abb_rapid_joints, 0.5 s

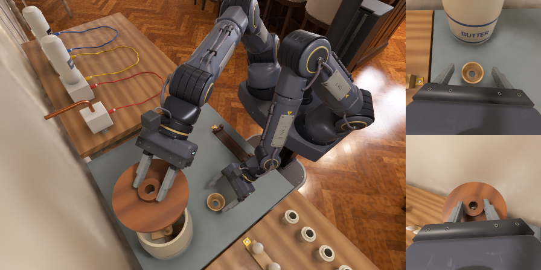R joints -32 55 -3 43 -22 42 9, 725 94 405, 70 31 -64, 40 -91 0, 47. L joints -43 60 -44 121 -18 -34 31, 528 115 79, 70 -13 -71, -18 -98 0, 90. Torso joints 510. Base. Camera 754 300 858, -35 -45 -82, -80 60 2
T_ROB_R: MoveAbsJ [-31.6,54.8,-3.2,42.6,-21.8,42.4,9.3], vmax, fine, tool0;
T_ROB_R: g_MoveTo 47.4;
T_ROB_L: MoveAbsJ [-42.6,60.4,-44.0,120.8,-17.9,-33.5,30.6], vmax, fine, tool0;
T_ROB_L: g_MoveTo 89.6;
Set_torso [510.4];
Set_base [0.0,0.0,0.0];

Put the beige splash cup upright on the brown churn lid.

T_ROB_R: MoveAbsJ [-31.0,55.0,-4.0,47.3,-22.2,37.3,10.5], vmax, fine, tool0;
T_ROB_R: g_MoveTo 37.5;
T_ROB_L: MoveAbsJ [-38.8,69.1,-41.7,116.2,-14.2,-37.8,30.0], vmax, fine, tool0;
T_ROB_L: g_MoveTo 89.2;
Set_base [-0.2,0.1,0.0];
